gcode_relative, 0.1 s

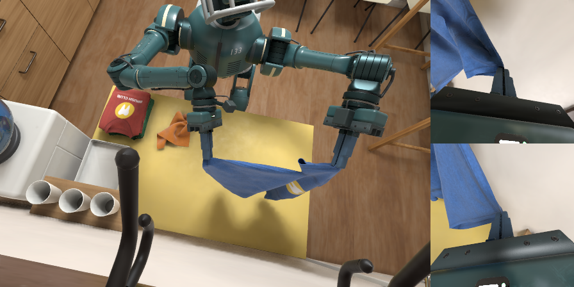R 554 47 1160, 81 26 -52, 58 -39 71, 2. L 546 343 1296, 89 -4 -45, 42 46 79, 2. Base. Camera 741 70 1796, -33 -1 -94, -21 98 6

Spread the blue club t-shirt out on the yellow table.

T1 G91 G1 X2.7 Y0.7 Z13.0 A-2.4 B-1.3 C0.4 S3.6
T2 G91 G1 X1.0 Y6.4 Z0.2 A0.0 B0.1 C-1.8 S1.8
